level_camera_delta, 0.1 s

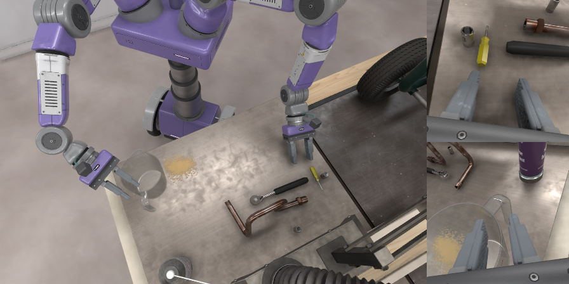R -228 687 160, 71 57 -42, -54 5 -84, 30. L 309 811 298, 19 59 -78, -97 0 -24, 48. Camera 830, 0 91 40, 100 0 0

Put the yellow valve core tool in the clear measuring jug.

R500500500500500500500 L500500500500500500500
